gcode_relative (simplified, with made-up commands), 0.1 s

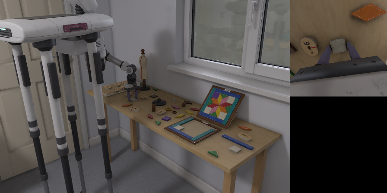R 559 13 19, 0 0 -100, -96 30 0, 52. Base. Camera -738 -1277 741, 69 62 -36, 66 -75 -4

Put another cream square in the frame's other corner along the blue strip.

G91 G1 X0.0 Y0.0 Z0.0 A0.0 B0.0 C0.0 S37.8
